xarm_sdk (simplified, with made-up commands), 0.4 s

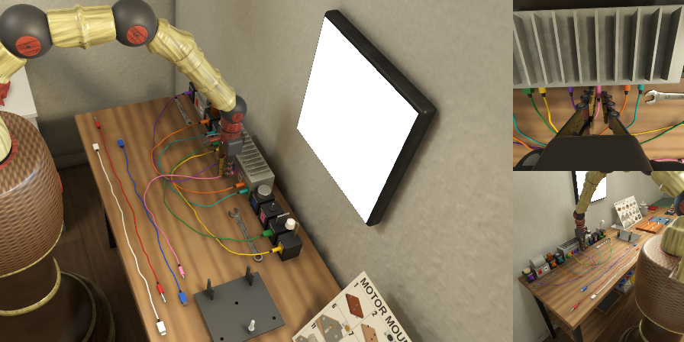R 715 -55 55, 0 0 -100, 2 -100 0, 11. Base. Camera 199 -1050 1290, 37 57 -73, 90 -42 12
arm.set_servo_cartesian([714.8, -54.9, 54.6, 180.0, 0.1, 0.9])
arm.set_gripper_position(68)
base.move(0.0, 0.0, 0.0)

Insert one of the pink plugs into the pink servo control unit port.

arm.set_servo_cartesian([731.3, -55.0, 58.2, 180.0, -0.5, 0.8])
arm.set_gripper_position(0)
